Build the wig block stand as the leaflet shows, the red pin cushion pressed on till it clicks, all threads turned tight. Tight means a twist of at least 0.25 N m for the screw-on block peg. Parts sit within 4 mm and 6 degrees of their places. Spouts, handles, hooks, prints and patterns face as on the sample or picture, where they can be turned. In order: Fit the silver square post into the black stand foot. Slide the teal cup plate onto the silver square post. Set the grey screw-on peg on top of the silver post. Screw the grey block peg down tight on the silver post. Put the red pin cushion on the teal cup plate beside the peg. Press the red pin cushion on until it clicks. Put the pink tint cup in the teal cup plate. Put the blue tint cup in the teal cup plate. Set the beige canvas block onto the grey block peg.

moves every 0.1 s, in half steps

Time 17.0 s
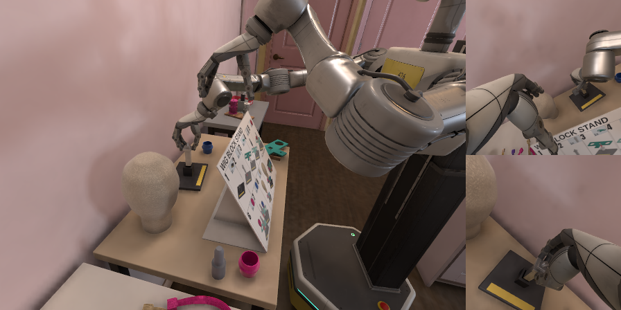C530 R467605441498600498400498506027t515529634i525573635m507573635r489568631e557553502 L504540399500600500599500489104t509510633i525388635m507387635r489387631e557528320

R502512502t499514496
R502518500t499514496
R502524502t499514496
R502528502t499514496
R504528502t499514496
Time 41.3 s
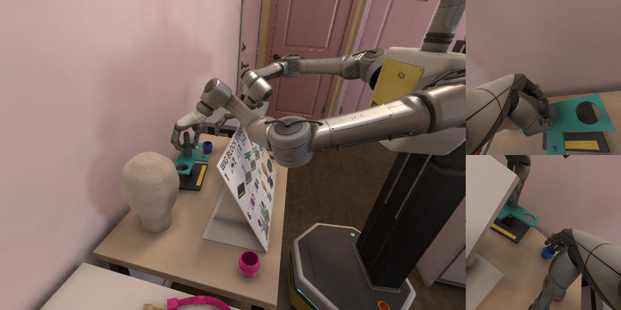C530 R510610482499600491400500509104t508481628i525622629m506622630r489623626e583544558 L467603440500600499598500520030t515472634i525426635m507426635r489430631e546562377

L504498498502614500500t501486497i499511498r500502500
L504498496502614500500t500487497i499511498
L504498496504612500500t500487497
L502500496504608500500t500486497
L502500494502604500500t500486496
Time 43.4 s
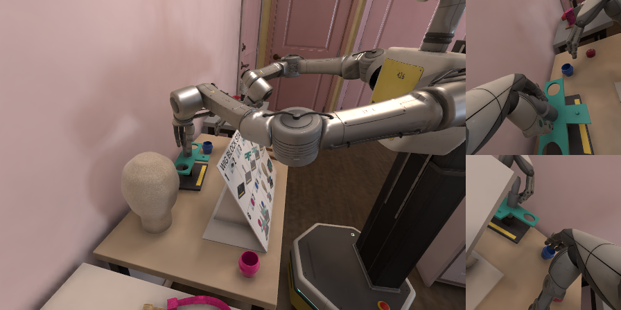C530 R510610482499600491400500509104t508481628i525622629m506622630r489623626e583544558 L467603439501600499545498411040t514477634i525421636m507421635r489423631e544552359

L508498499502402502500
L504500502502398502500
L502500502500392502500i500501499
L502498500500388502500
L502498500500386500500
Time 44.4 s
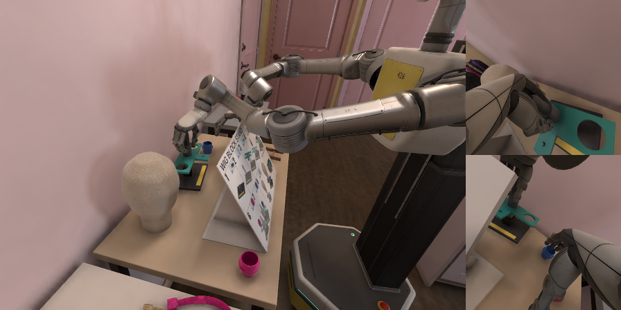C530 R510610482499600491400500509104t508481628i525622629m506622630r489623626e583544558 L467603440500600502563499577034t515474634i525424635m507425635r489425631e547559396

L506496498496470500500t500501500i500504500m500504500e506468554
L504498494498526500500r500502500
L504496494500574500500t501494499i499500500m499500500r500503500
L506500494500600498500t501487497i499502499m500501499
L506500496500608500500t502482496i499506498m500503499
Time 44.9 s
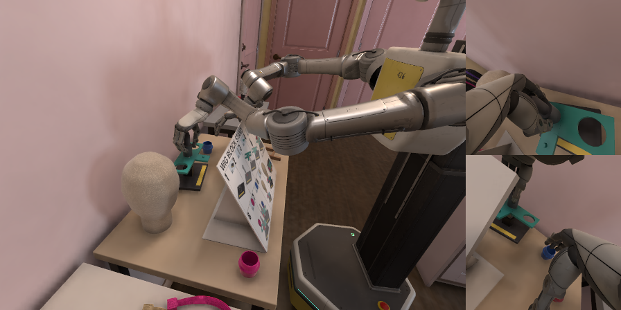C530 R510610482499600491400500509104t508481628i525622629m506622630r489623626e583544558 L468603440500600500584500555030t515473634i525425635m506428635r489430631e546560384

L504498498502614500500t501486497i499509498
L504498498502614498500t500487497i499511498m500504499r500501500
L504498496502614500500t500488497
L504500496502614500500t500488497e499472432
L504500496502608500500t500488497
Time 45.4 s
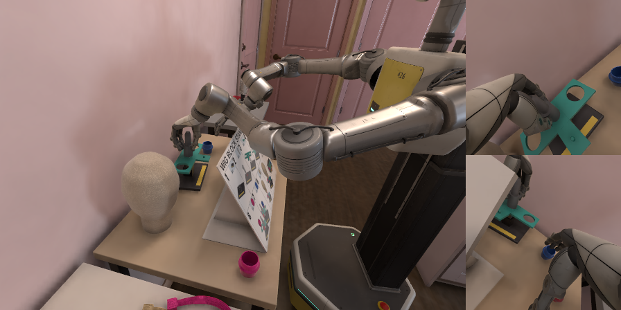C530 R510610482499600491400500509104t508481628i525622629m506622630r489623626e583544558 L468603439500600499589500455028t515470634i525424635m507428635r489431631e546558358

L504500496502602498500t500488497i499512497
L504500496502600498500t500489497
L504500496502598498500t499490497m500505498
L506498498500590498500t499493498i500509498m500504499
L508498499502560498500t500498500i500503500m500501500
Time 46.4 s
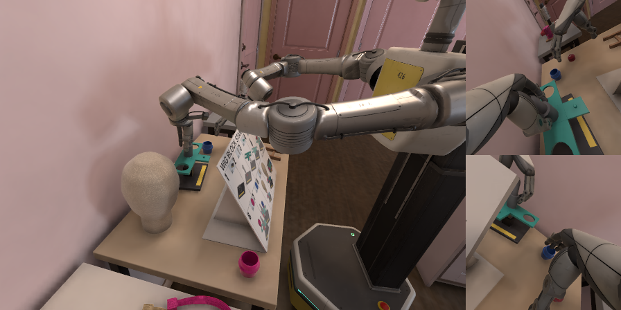C530 R510610482499600491400500509104t508481628i525622629m506622630r489623626e583544558 L467603439500600500509500400033t515472634i525421636m506424635r489429631e542548369

L504500498500492500500i500497500
L504498496498456500500
L506498496498420500500i500501500
L510498499502404500500i500502500e522560448
L508498501502398502500m499501499e525580484
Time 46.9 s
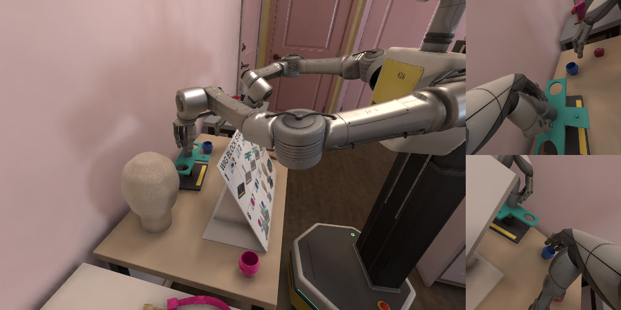C530 R510610482499600491400500509104t508481628i525622629m506622630r489623626e583544558 L468603439501600499554499416038t515474633i525420636m507420636r489426631e545554357

L502500500502392502500
L500498500500388502500m499504499
L502498502500386502500m500503499
L502498502500386502500m500501500
L502498502498388500500e498504610
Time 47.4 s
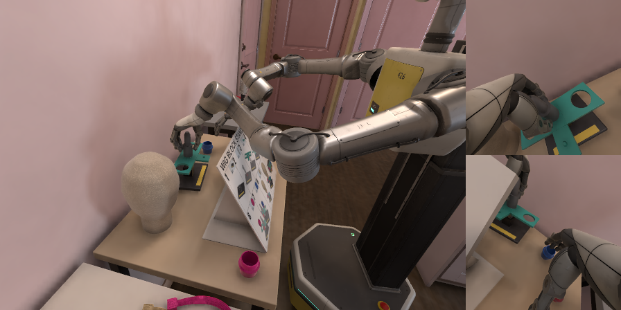C530 R510610482499600491400500509104t508481628i525622629m506622630r489623626e583544558 L468603439501600501600500492037t515474633i525420636m506423634r489426631e547566368

L502498502498386500500t500502501i500501500m500499501r500501500e495480625
L500496502496386500500t500498501i500505500m500503501r500502500
L500498500496388500500t501497501i500506500m500504501e511452656
L506498500496418500500t501495500i500506500m500505500
L506496498498460500500t500497499i500501499m500501499r500502500e507464564
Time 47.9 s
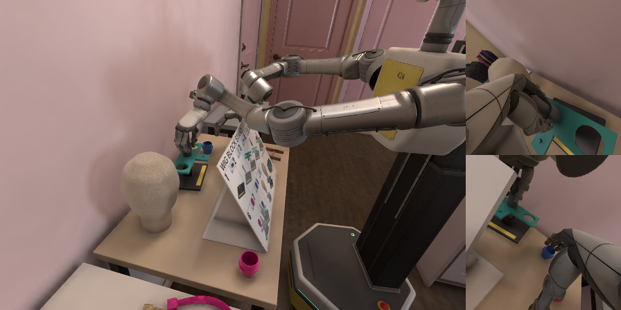C530 R510610483499600491400500509104t508481628i525622629m506622630r489623626e583545558 L468603440500600501555499583032t515473635i525425636m506426636r489428631e549558400

L504496496500518500500t501492498i499504499m500501499
L504496494500570500500t501486496i499507498m500502499
L506498494500600500500t501485496i499509498m500503499
L506498496500610500500t501486496i499511497m500503499r500501500
L504498498500614500500t501486497m500503499
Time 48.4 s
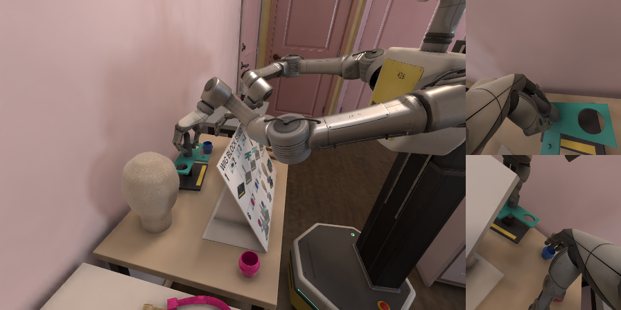C530 R510610482499600491400500509104t508481628i525622629m506622630r489623626e583544558 L468603439500600500592500538028t515470634i525425635m506428635r489430631e546563378

L504498498500614500500t501487497e501496396
L504498498502614500500t500487497
L504498496502614498500t500487497
L506498496502610498500t500488497i499513497
L506498498502606500500t500489497m500504499
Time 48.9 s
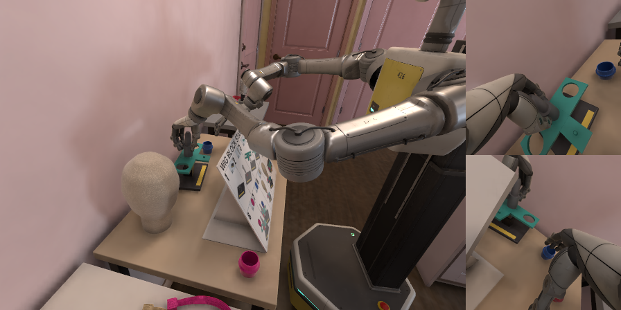C530 R510610482499600491400500509104t508481628i525622629m506622630r489623626e583544558 L468604439500600498580499440028t515468634i525422635m506426635r489431631e546558357

L504498498502602498500t500490497i499512498m500505499
L504498496502600498500t499490497i499513497
L508498497502592498500t500493498i499509498m500504499
L510498499502560498500t500498500i500503500m500501500
L512498499502528498500t500501500i500499500m500499500
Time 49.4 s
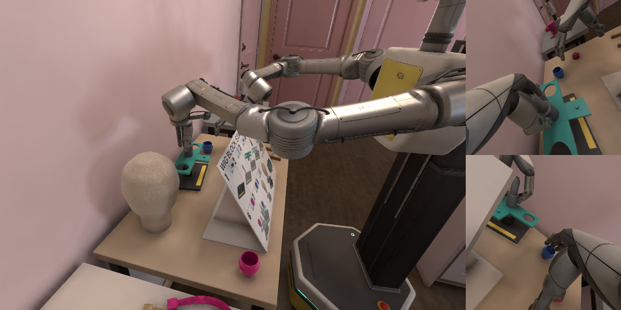C530 R510610483499600491400500509104t508481628i525622629m506622630r489623626e583544558 L467604439500600500513500401029t515469634i525422635m506426635r489431631e542550367

Lr500499500
Li500499500m501500500r500498500
Lt500501500i500499500m501501500r500498500
Lt500503500i500496500m500499499r500496500
Li500497500m500499499
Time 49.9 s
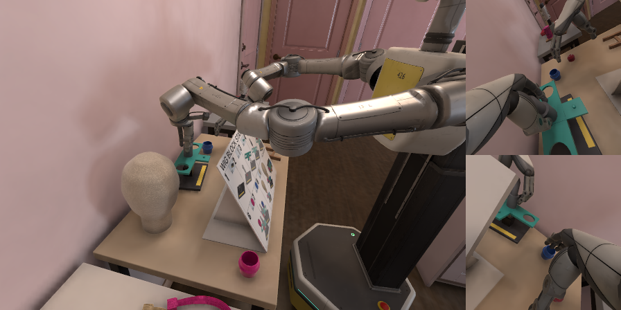C530 R510610482499600491400500509104t508481628i525622629m506622630r489623626e583544558 L468603439500600500509500400035t515471634i525420636m506422635r489428631e542550368

Li500499500
L502498498500492502500i500502500
L500498498498456500500i500503500
L502498498498422500500
L506498500500404500500e523558452
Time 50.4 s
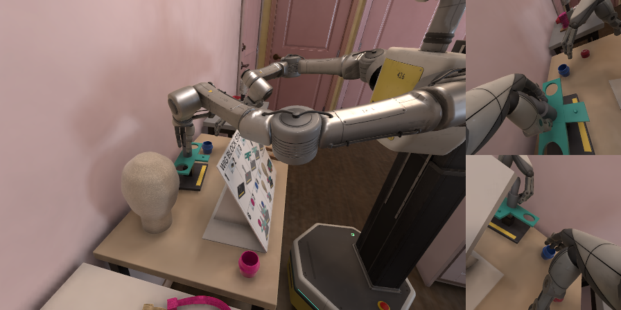C530 R510610482499600491400500509104t508481628i525622629m506622630r489623626e583544558 L468604439501600499531499405037t515473634i525420636m506420635r489426631e544552360

L506498502502396502500e525578486
L502498502502392502500m500502500
L502498502500390502500m500503500
L502498500500388502500
L502498500498386502500m500501500
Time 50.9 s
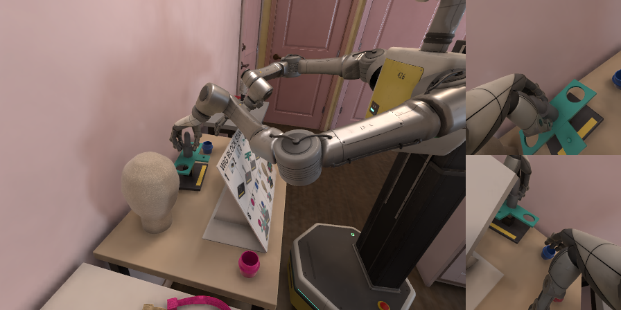C530 R510610482499600491400500509104t508481628i525622629m506622630r489623626e583544558 L468604439501600501598499482036t515473634i525421636m506422635r489426631e548566364

L502498502498386502500t500501500
L502498502498388500500i500502500r500501500e497482623
L502500502496388500500t500498501i500505500m501504501r500503500
L500498502496388500500t500497501i500506500e509444654
L506498502496416500500t500501500i500506500m500505500
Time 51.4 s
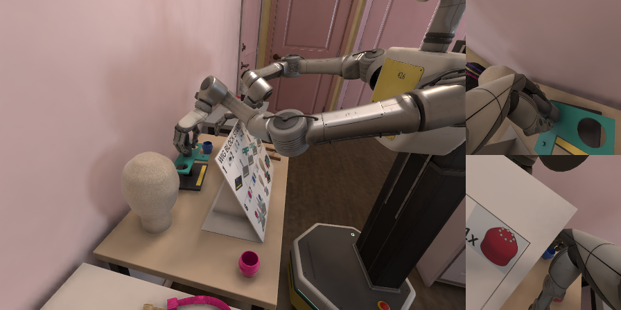C530 R510610482499600491400500509104t508481628i525622629m506622630r489623626e583544558 L467604440500600501566499575033t515473635i525425636m507425636r489428631e548562396

L506494498498460500500t500496499i500502499m500501499r500502500e507462564
L504496496500516500500t501489497i499505498m500501498
L504496494500566500500t502482496i499507498m500502499e483524407
L506498494500596500500t501484496i499509498m500503499
L506498496500608500500t501485497i499511498r500501500
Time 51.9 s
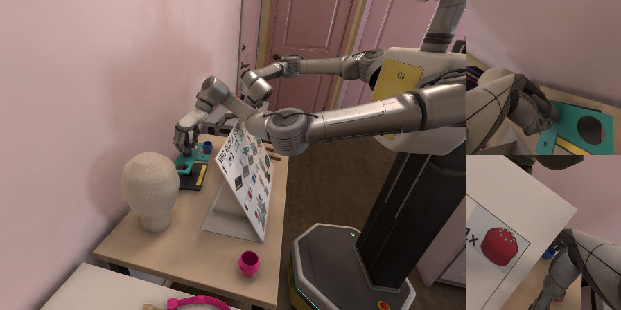C530 R510610482499600491400500509104t508481628i525622629m506622630r489623626e583544558 L468604439500600500582500558029t515470634i525424636m507427635r489430631e547562386

L504498498500612500500t501486496m500503499
L504498498500614500500t501486496
L504498498502614500500t501487496i499512497
L504498498502614500500t500487496i499513497
L504498496502612498500t500487496
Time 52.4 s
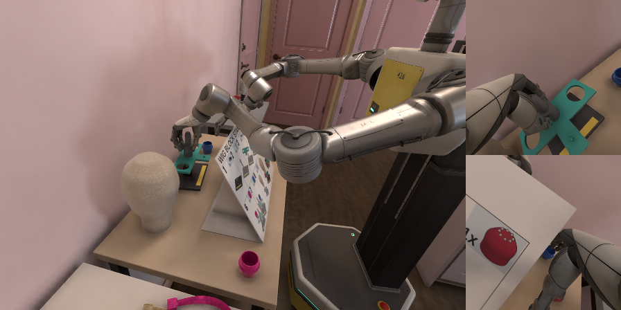C530 R510610482499600491400500509104t508481628i525622629m506622630r489623626e583544558 L468604439500600499591500459028t515469634i525423636m507427634r489431631e547562360

L504498496502608498500t500488497m500504499
L504500496502604498500t500488497i498513497
L506498496502602498500t500489497i498514497
L508498497502594498500t500492498i499509498m500503499
L510498499502562498500t500498500i500503500m500501500
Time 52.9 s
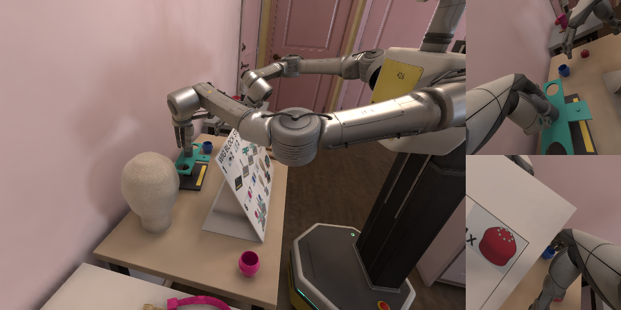C530 R510610482499600491400500509104t508481628i525622629m506622630r489623626e583544558 L467604439500600500529500404028t515469634i525422636m506426635r489431631e543551365

L510498499502528500500t500501500i501500500m501500500
Li501499500m500499500r500499500
Lr500498500
Lt500501500i500499500m500501500r500498500
Lt500503500i500497500m501499499r500496500
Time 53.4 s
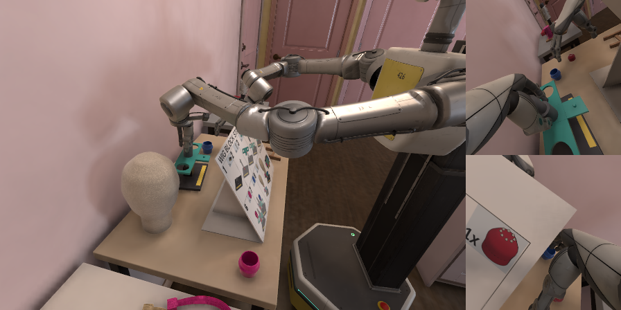C530 R510610482499600491400500509104t508481628i525622629m506622630r489623626e583544558 L468604439499600501509501400033t515470634i526421636m506423635r489429631e543550368

Li500497500m501498499
hold
L504498498498492498500t500501500i500501500r500499500
L502498498498456498500
L504498500498422500500
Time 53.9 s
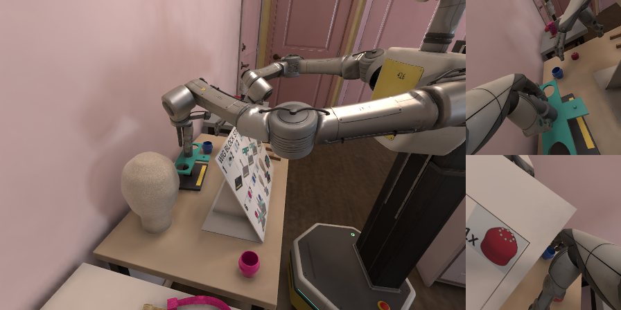C530 R510610482499600491400500509104t508481628i525622629m506622630r489623626e583544558 L468604439501600499516499401038t515473634i526419636m507420634r489426631e543551365

L508498501500402502500m500501500e525564452
L506498502502392502500e527584490
L502498502502388502500
L500498502500388502500
L502498504500388502500t500502500r500499500
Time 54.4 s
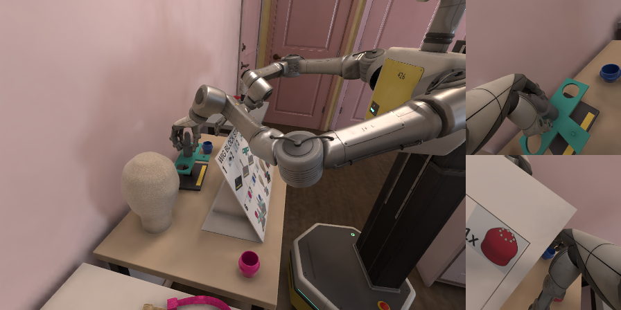C530 R510610482499600491400500509104t508481628i525622629m506622630r489623626e583544558 L468604439502600500589499455037t515473634i526419636m507421635r489426631e548566362

L502498502498388502500t500501501i499503500m500500501r500501500
L502498502498388502500t500497501i499507500m500503501r500503500
L502496502498390502500t501496500i499507499m500504500
L504498502496422500500t501496500i500507500m500505500
L504498500496464500500t500499500i500502500m500505500
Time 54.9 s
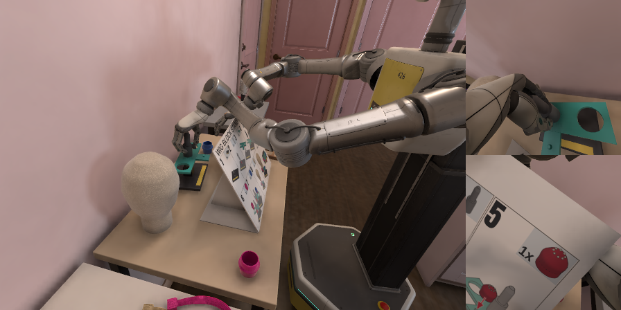C530 R510610482499600491400500509104t508481628i525622629m506622630r489623626e583544558 L468604440500600501584499554032t515472635i525425636m507425635r489428631e549568387

L504498498498524500500t500495499i500504499m499500500r500502500e496498476
L502500498498578500500t501488497i499507498m500500499
L502500494500606500500t502483495i499510497m500501498
L504498496502612500500t501484496i499511497m500502499e499498396
L504498498502614500500t501485496i499513497m500503499r500501500
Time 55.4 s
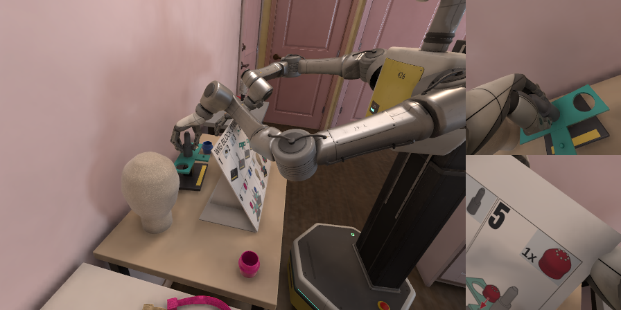C530 R510610482499600490400500509104t508481628i525622629m506622630r489623626e583544558 L468604440500600500600500494028t515469634i525424636m507426634r489430631e548569369

L504498498502614500500t501486497m500503500
L504498496502612500500t501486497
L504498496502608500500t501487496i498513497
L504500496502606498500t500488497m500504499
L504500498502604498500t500489497
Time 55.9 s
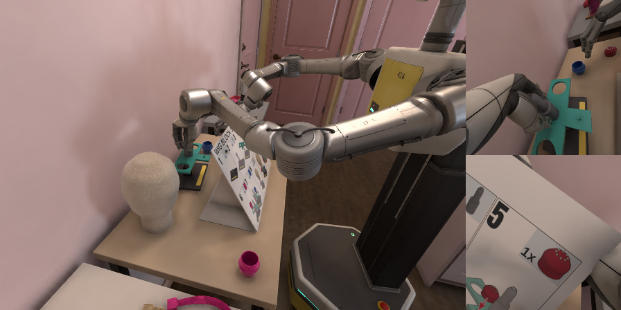C530 R510610482499600491400500509104t508481628i525622629m506622630r489623626e583544558 L467604439500600499548499412028t516468634i525422636m506426635r489431631e545558360

L508498499502584500500t500494499i500507499m500502500
L510498501502546500500t500499500i501500500m501500500
L510498499500518498500t500500499i501499500m500499500r500499500
L510498499500506498500t500500499i500499500m500499500
Li500499500m500499500r500498500
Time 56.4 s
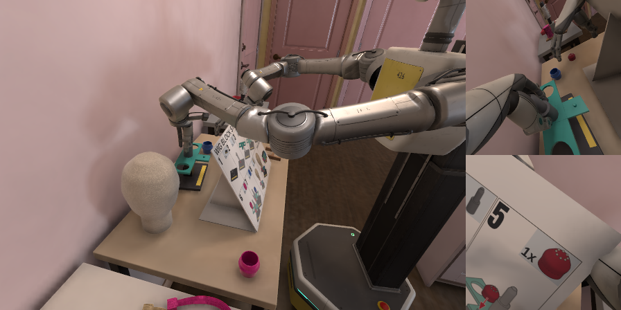C530 R510610482499600491400500509104t508481628i525622629m506622630r489623626e583544558 L467604439500600500510500400032t515470634i526421636m506424635r489431631e543552370

L506498498t500501500i500499500r500498500
Lt499505501i500496500m501496500r500495500
Lt499508501i499498500m501496500r500492500
Lt499506500i499501499m501496499r500493500
Lm500499500
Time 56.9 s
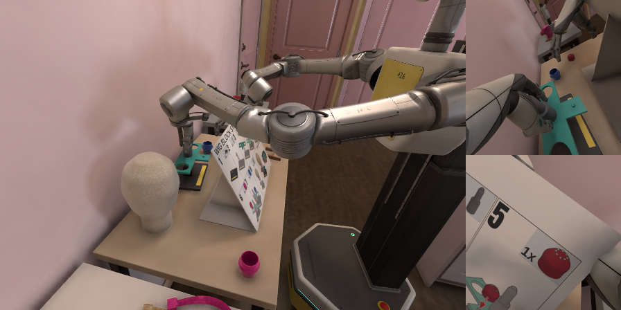C530 R510610482499600491400500509104t508481628i525622629m506622630r489623626e583544558 L468604439500600500509500400042t514477634i525419636m507419635r489422631e543552370

Li500502500m499502500r500498500
Li500501500
L502498498500476500500m500502500
L500498498498434500500
L502498498500406500500e522558444
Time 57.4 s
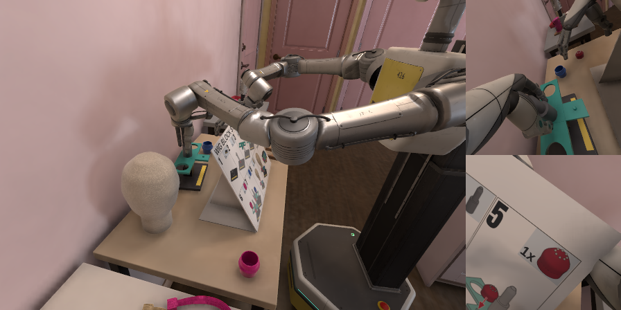C530 R510610482499600491400500509104t508481628i525622629m506622630r489623626e583544558 L467604439501600499531498405041t514477634i525421635m507420635r489420631e544555364

L504496500502396502500
L504498502502392502500
L502498504500390502500
L502500502500388502500
L502498502498386502500
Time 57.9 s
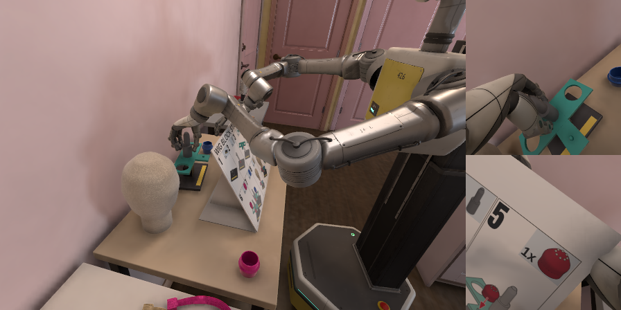C530 R510610482499600491400500509104t508481628i525622629m506622630r489623626e583544558 L468604439501600501597499474041t514477634i525421635m507421635r489420631e548568365

L502498502498388502500
L502498502498388500500e501488620
Re500508498 L502500502498386500500t500498500i500503500m500503500r500503500
L500498500496388500500t501496500i500505500m500505500r500505500
L504498500496404498500i500505500m500505500r500505500e510432638
